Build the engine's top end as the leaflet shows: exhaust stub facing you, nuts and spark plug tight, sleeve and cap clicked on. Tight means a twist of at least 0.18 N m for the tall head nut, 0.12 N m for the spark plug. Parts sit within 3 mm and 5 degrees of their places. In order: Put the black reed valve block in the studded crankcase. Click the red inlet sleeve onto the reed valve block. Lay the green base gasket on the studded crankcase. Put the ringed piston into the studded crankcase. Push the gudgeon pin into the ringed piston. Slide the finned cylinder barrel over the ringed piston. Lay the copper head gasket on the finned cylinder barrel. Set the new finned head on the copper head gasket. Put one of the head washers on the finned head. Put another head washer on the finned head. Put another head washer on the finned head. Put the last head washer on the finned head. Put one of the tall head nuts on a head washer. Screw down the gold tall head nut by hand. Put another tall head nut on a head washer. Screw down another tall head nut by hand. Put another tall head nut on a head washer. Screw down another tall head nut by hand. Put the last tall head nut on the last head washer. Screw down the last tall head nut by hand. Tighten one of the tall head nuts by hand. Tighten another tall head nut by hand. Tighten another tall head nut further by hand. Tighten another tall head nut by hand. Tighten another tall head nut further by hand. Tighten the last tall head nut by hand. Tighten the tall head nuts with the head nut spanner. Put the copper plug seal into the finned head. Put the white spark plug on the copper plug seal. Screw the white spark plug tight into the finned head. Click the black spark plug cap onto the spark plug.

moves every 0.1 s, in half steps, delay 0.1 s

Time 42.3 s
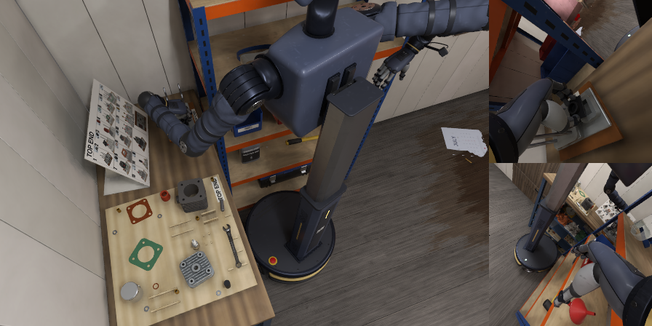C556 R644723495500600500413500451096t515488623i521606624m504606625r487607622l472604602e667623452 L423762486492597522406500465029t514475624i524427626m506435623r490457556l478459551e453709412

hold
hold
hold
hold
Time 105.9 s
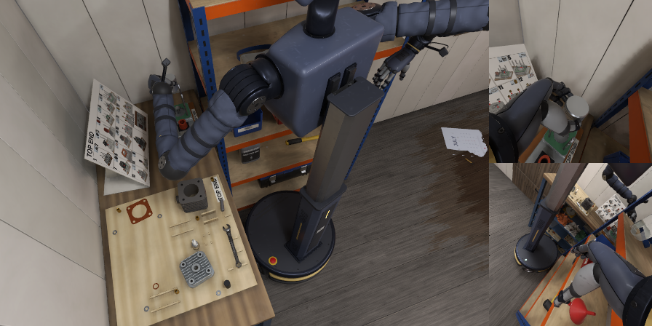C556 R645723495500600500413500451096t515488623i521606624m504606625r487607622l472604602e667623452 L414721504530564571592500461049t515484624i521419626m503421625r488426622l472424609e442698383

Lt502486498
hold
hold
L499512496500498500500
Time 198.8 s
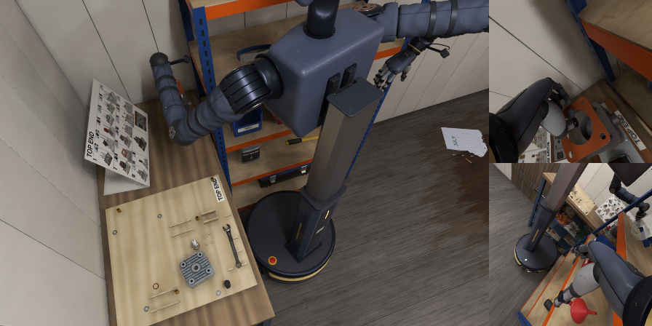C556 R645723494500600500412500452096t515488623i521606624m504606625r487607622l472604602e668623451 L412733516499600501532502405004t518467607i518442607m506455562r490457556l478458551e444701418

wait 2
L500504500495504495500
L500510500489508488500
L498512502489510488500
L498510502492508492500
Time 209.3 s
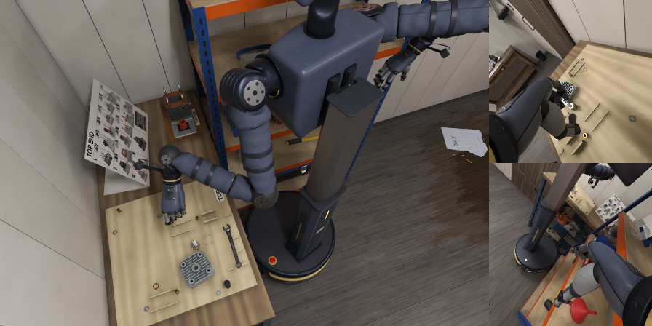C556 R645723494500600500412500452096t515488623i521606624m504606625r487607622l472604602e668623451 L435742361498600503498497600019t517477606i517430608m506456574r490460566l479460560e510714366

L533490402498462498500e507512531
L534496406498462498500e500508518
L535504408498462498500e497502507
L536526416498464498500e498500502
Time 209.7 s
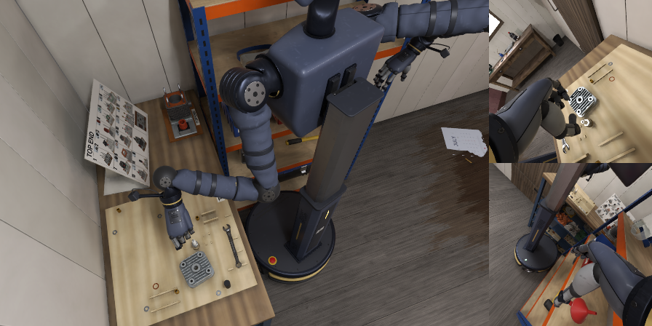C556 R645723494500600500412500452096t515488623i521606624m504606625r487607622l472604602e668623451 L443740340499600501470498595019t517477606i517430608m506456574r490460566l479460560e512716372

L535548427498466498500
L526566451498476498500
L515574474498484498500
L506568490498490500500
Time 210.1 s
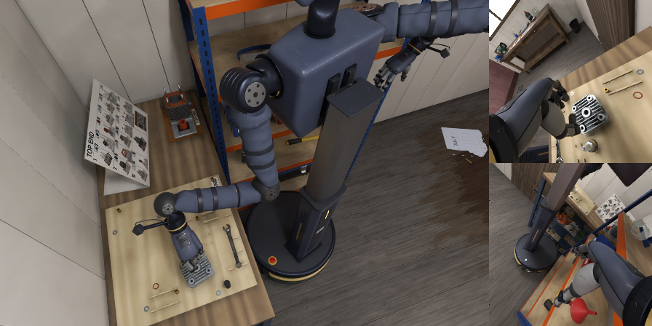C556 R645723494500600500412500452096t515488623i521606624m504606625r487607622l472604602e668623451 L449749326499600501451499587019t517477606i517430608m506456574r490460566l479460560e512717373

L502554498
L500530500
L500510500500500500500
hold
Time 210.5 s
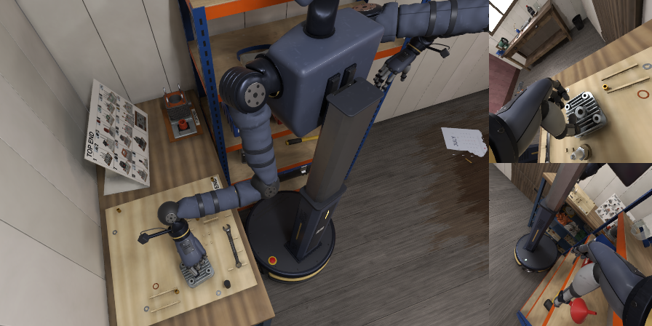C556 R645723494500600500412500452096t515488623i521606624m504606625r487607622l472604602e668623451 L450761325499600500447500585019t517477606i517430608m506456574r490460566l479460560e512718376

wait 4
Lt500501502i500497502m500500501
Lt501511510i499484506m499496512r499500504l500501501
Lt501529514i501463506m498473534r498491529l500501516
Lt499546505i504452499m498436537r496456548l497481540
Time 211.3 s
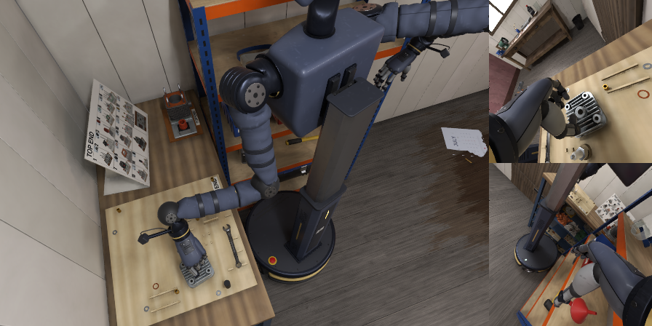C556 R645723494500600500412500452096t515488623i521606624m504606625r487607622l472604602e668623451 L450761325499600500447500585025t517480610i516424611m506456578r490460567l479461560e512718376

Lt497546490i505460492m499423518r496417533l492438538
Lt497530486i504478492m500447500r498428510l488418506
Lt499513490m500473492r502459492l493442487
Lr502483491l500475484
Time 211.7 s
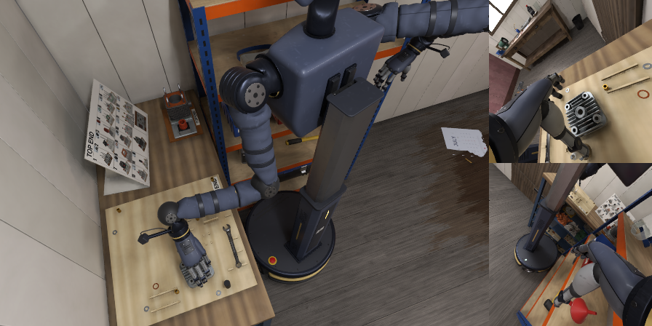C556 R645723494500600500412500452096t515488623i521606624m504606625r487607622l472604602e668623451 L450761325499600500447499585096t513531612i521372608m504379612r486386613l471403603e512718376

Ll502493493
Lt500492507i500508507m500509508r500507507l503506506
Lt500488510i500512510m500512510l502509509
Lt500488509i500513510m500513510r500512509
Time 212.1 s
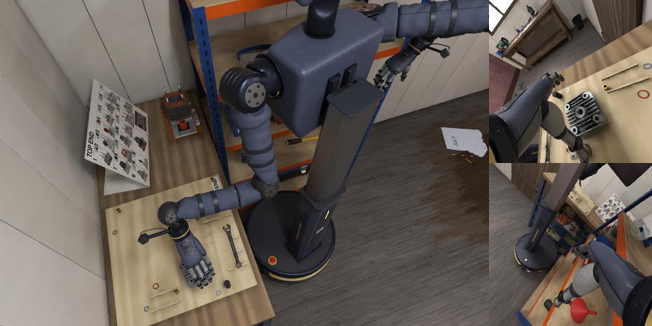C556 R645723494500600500412500452096t515488623i521606624m504606625r487607622l472604602e668623451 L450761325500600500447500585096t515534608i521372609m504372611r488372607l471381590e512718376

Lt500492505i500506504m500506504
Lt500495503i500503501m500502500
Lt501485505i499512504m500506501
Lt500504498i500501502m500501501
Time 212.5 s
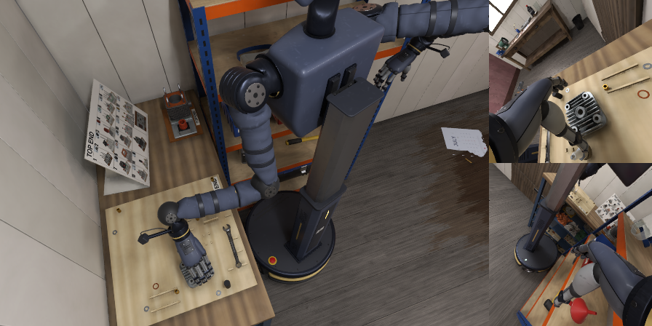C556 R645723494500600500412500452096t515488623i521606624m504606625r487607622l472604602e668623451 L450761325499600500447500585096t515522618i521384618m504384619r488384616l472387596e512718376

Lt500505498i500498500
Lt500495502i500501500m500501501
Lt502501500i500499499m500499500
L500510498t500502498
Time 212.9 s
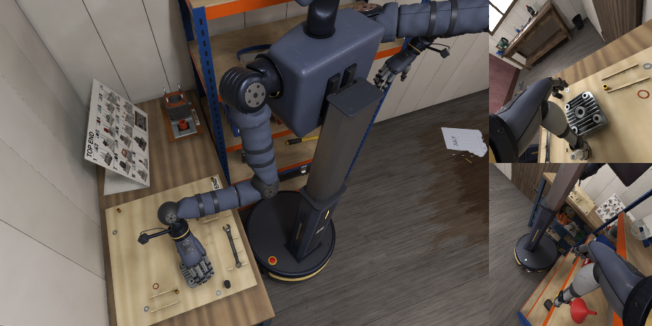C556 R645723494500600500412500452096t515488623i521606624m504606625r487607622l472604602e668623451 L450761325499600500447500585096t515519619i521387620m504386620r488384616l472387596e512718376

L497528497t499505497e498500498
L495542497e496500499
L498548498498500498500t500501500
L498546500
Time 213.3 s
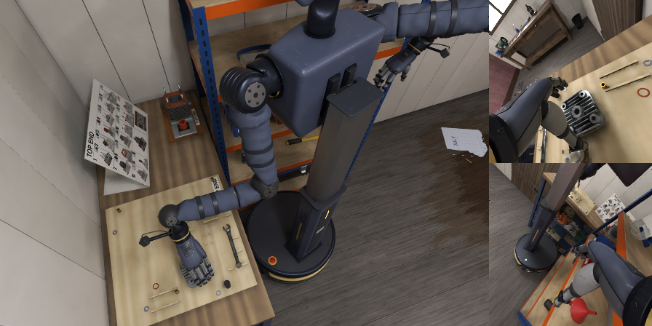C556 R645723494500600500412500452096t515488623i521606624m504606625r487607622l472604602e668623451 L450766324500600500447500585096t515521618i521385619m504385620r488384616l472387596e512718376

L500538500500500500500
L500524500
L500510500
hold
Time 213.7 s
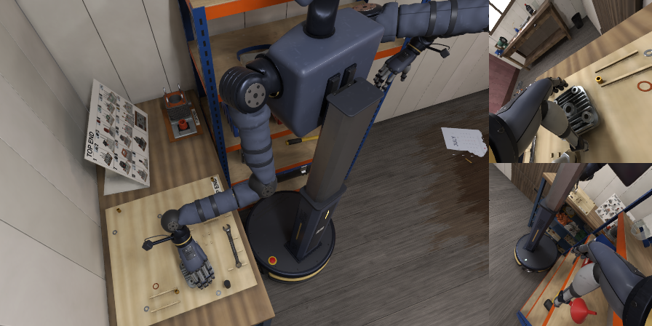C556 R645723494500600500412500452096t515488623i521606624m504606625r487607622l472604602e668623451 L449775324500600500447500585096t515522618i521385619m504385620r488384616l472387596e510718377

hold
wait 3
Lt500495503i500505503m500506503r500504503l500505504
hold
Lt500494503i500505503m500505503r500505503l500505503
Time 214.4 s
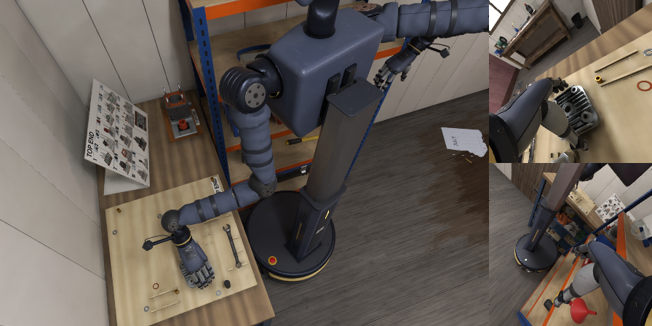C556 R645723494500600500412500452096t515488623i521606624m504606625r487607622l472604602e668623451 L449775324500600500447500585096t515519619i521388620m504388622r488386618l472390598e510718378

Lt500495503i500505503m500505503r500505503l500508505
Lt500496502i500505503m500505502r500505503l500505503
Lt500495502i500506502m500505501r500505502
Lt500494502i500505502m500505500r500506500
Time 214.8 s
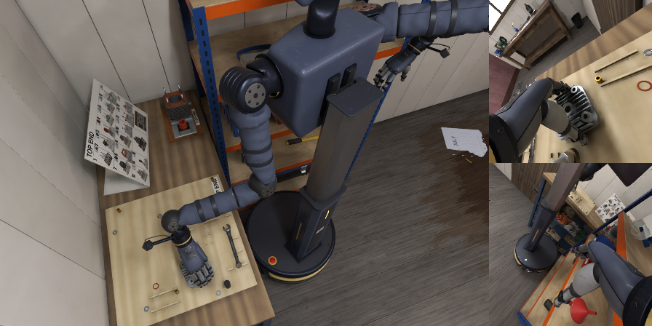C556 R645723494500600500412500452096t515488623i521606624m504606625r487607622l472604602e668623451 L449775324500600500447500585096t515513623i521394624m504394625r488392622l472397603e510718378

Li500499499m500505500r500505500
Li500497499m500505500r500504500
Lt500489503i500505502m500503501r500503500l500503502
Lt501461503i499520504m500511501
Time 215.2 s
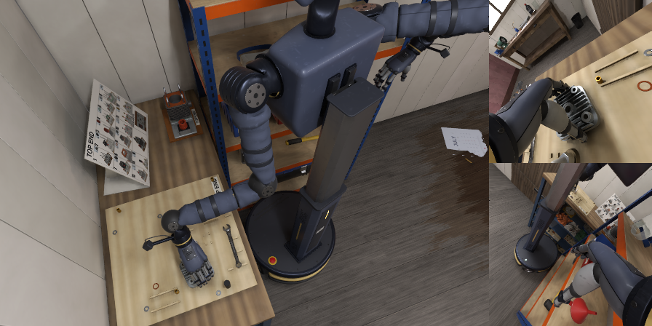C556 R645723494500600500412500452096t515488623i521606624m504606625r487607622l472604602e668623451 L449775324500600500447500585096t515510624i521394624m504397625r488398622l472397603e510718378

Lt503436494i499533504m500519500r500509501
Lt504430490i499536503m500522500r500512502
Lt504429487i499540502m500526498r500513502l500502501
Ll500503502
hold
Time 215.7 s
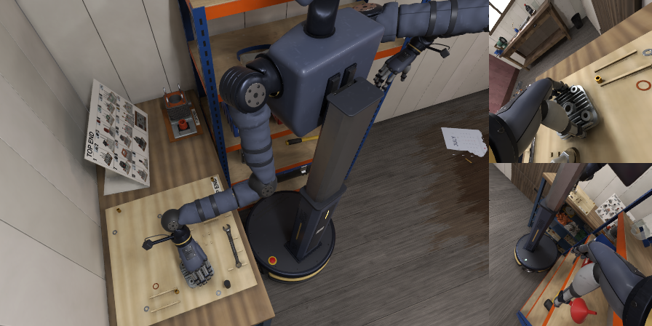C556 R645723494500600500412500452096t515488623i521606624m504606625r487607622l472604602e668623451 L449775325500600500448500585092t516504625i520397625m504398625r487398621l472401605e510718378

Lt503430488
L502500498
L502496498
L500492498
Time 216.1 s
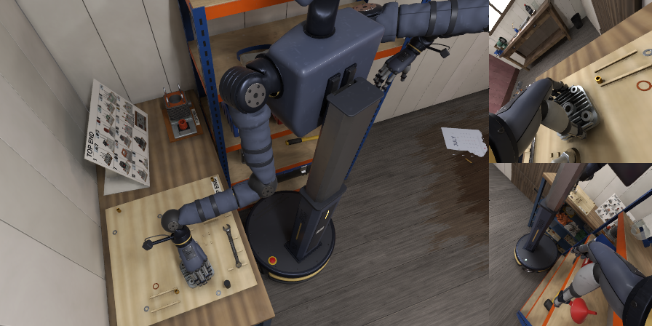C556 R645723494500600500412500452096t515488623i521606624m504606625r487607622l472604602e668623451 L449774324500600500448500585092t516505625i520398625m503399625r487399622l472405607e510718377

L500484500
L500462500
L500436500t501430488
L498418502500504500500
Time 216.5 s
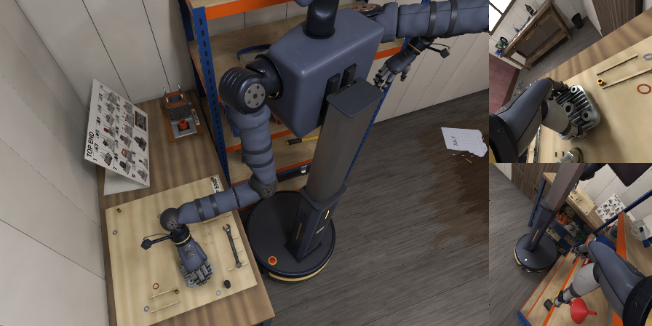C556 R645723493500600500412500452096t515488623i521606624m504606625r487607622l472604602e668623451 L449769324500600500447500585092t516505625i520397625m503399625r487399622l472405607e511718377

L497414505500512500500e515490476
L496428509500522500500
L493450514500530500500
L489468523500536500500t500430488i501539503m501525499r502512501
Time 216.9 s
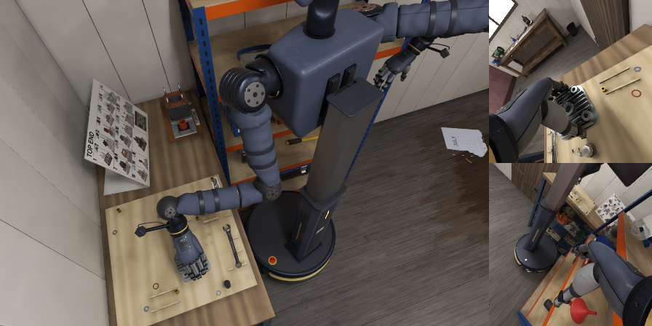C556 R645723494500600500412500452096t515488623i521606624m504606625r487607622l472604602e668623451 L448754326500600500458500591091t516505625i520397625m503399625r487399622l472405607e514716373

L484474528500538500500e530478471
L481480535500538500500e530472458
L480484539500538500500e526470453
L481488543502536500500e519472459
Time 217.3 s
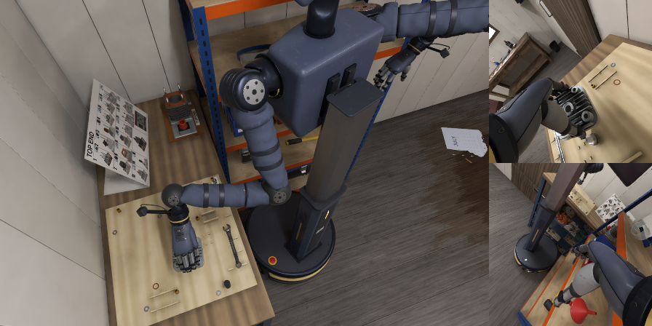C556 R645723494500600500412500452096t515488623i521606624m504606625r487607622l472604602e668623451 L445749332500600499485501599092t515505625i521397625m504399625r488399622l472405607e520712368

L480488546502536500500e512480473
L477490550500538500500e509488486
L477490554500538500500e506492488
L478490556500536500500e502492489
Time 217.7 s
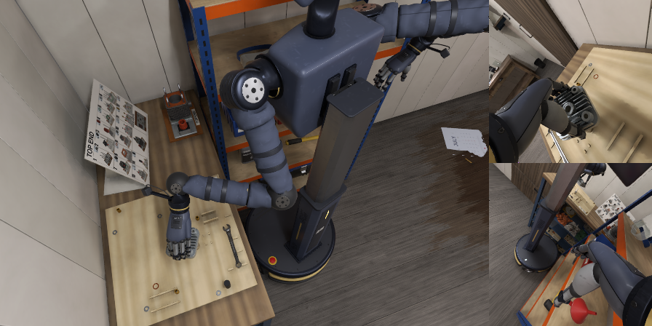C556 R645723493500600500412500452096t515488623i521606624m504606625r487607622l472604602e668623451 L440748341500600500510500600092t515505625i521397625m504399625r488399622l472405607e524708362

L476490559500536500500e498494490
L477490561500538500500e493488477
L478492565500538500500e483474453
L478490566500536500500e470466439
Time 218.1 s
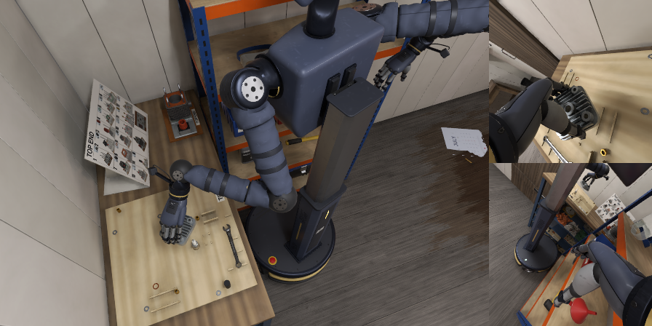C556 R645723494500600500412500452096t515488623i521606624m504606625r487607622l472604602e668623451 L435746356500600499541501591092t515505625i522397625m504399625r488399622l472405607e523706359

L479490568502536500500e462470449
L479490570502536500500e461480464
L478488575502538500500e460492478
L479486579500538500500e459502489
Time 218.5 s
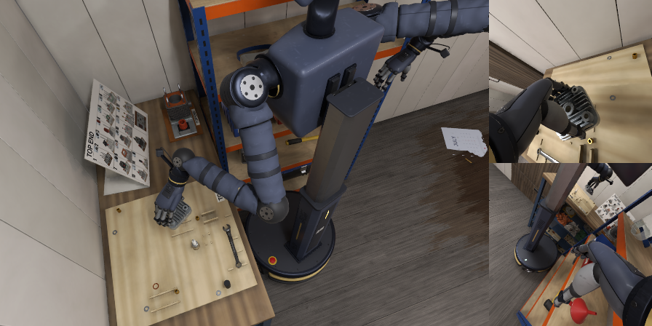C556 R645723493500600500412500452096t515488623i521606624m504606625r487607622l472604602e668623451 L429745371500600500564500577092t515505625i522397625m504399625r488399622l472405607e516700348

L481486580500536500500e456506496
L482484582500536500500e452508498
L482482584502538500500e448510504
L483480586502538500500e444510506
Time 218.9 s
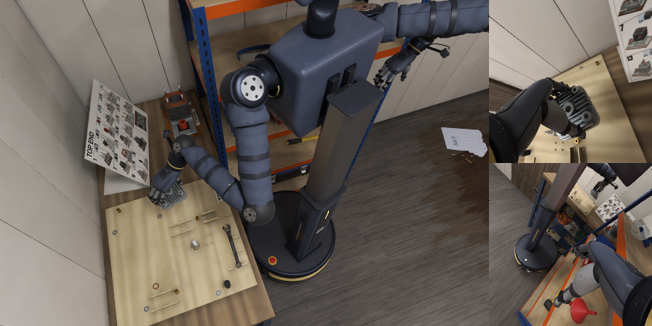C556 R645723494500600500412500452096t515488623i521606624m504606625r487607622l472604602e668623451 L425742388500600499583500556092t515505625i522397625m504399625r488399622l472405607e506701347

L485478589500536500500t502431489r500513502e439512512
L486478593500536500500e434512517
L487476595500538500500e432512524
L489474597502538500500e430512528
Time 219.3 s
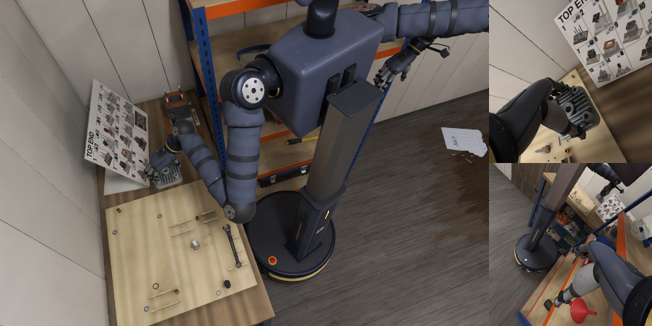C556 R645723494500600500412500452096t515488623i521606624m504606625r487607622l472604602e668623451 L421739408500600500595500530092t515505625i522398625m504399625r488399622l472405607e493704349

L491472596502536500500e428512535
L493472598500536500500t503431489i498538503m501525499r500512502
L494470602500538500500
L495468604502538500500
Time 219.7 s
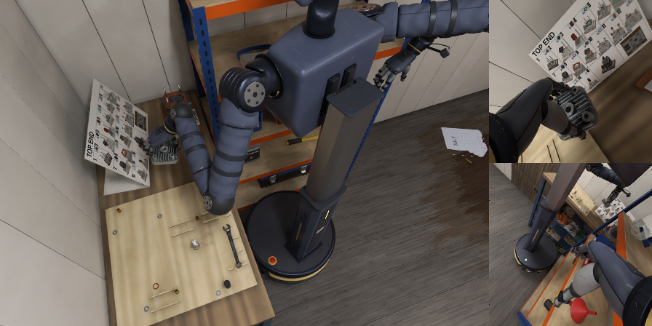C556 R645723494500600500412500452096t515488623i521606624m504606625r487607622l472604602e668623451 L419733430500600499600500503092t515505625i521397625m504399626r488399622l472405607e477706357

L497468603502538500500
L499468605500536500500
L501470604500536500500i499538502r501511501
L503470602502538500500
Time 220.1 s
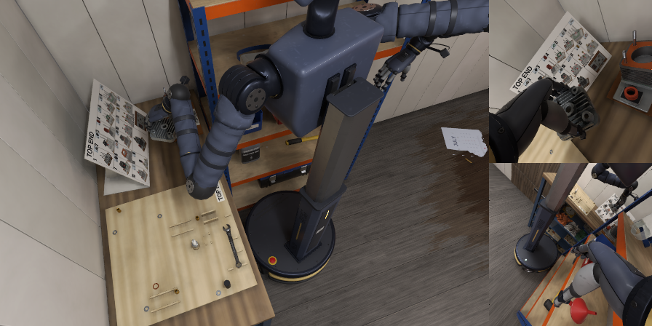C556 R645723494500600500412500452096t515488623i521606624m504606625r487607622l472604602e668623451 L418727452500600499597500475092t515505625i521397625m504399626r487399622l472405607e463708371

L502472600502538500500
L504476598502538502500
L505480595502536500500
L504484591502536500500
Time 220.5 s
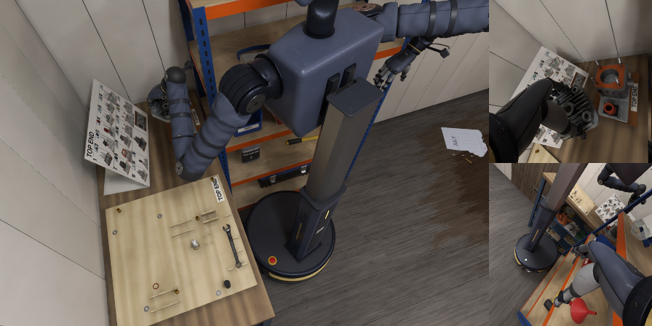C556 R645723494500600500412500452096t515488623i521606624m504606625r487607622l472604602e668623451 L418723474500600499586500448091t515505625i520398625m504399626r488399622l472405607e453708387

L503488585502538500500
L504494579502538500500
L502498573502536500500
L501504567502536500500
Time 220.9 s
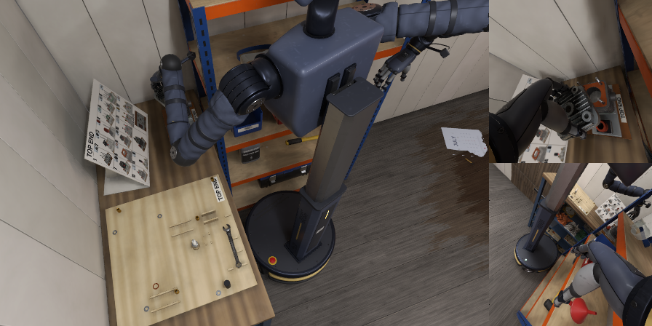C556 R645723494500600500412500452096t515488623i521606624m504606625r487607622l472604602e668623451 L418722492500600499568499427091t515505625i520398625m504399626r488399622l472405607e447706400

L499508560502536500500
L499512549502536500500
L498514537504532499500
L499512525504526499500
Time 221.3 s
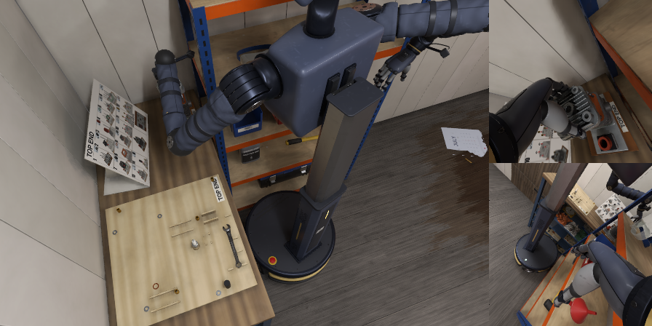C556 R645723494500600500412500452096t515488623i521606624m504606625r487607622l472604602e668623451 L417724504500600499546499411091t515505625i520398625m504399626r488399622l472405607e444703408

L501510514502520500500
L502504508502514502500
hold
hold
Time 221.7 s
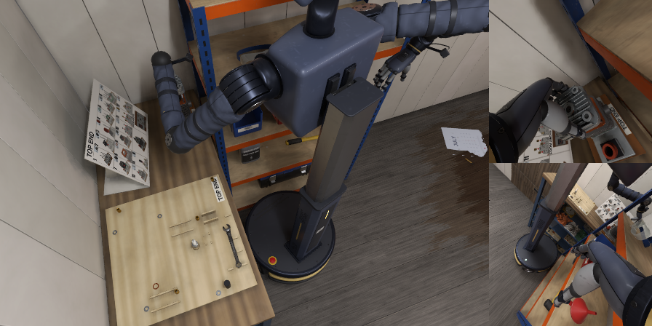C556 R645723494500600500412500452096t515488623i521606624m504606625r487607622l472604602e668623451 L417727507500600500533500406091t515505625i520398625m504399626r488399622l472405607e443701410

L500496498500500500500
hold
hold
L502496500
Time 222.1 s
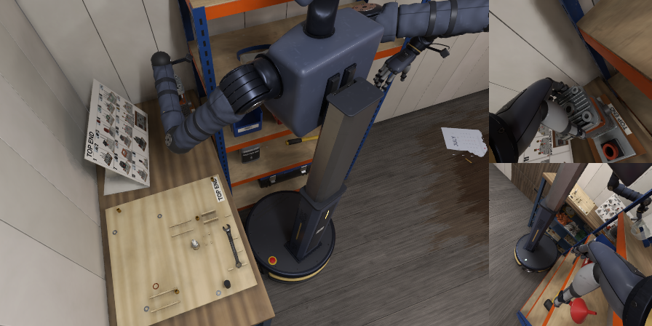C556 R645723494500600500412500452096t515488623i521606624m504606625r487607622l472604602e668623451 L417727507500600500533500406091t515505625i520398625m504399626r488399622l472405607e443701410

hold
L506496499
hold
hold
hold
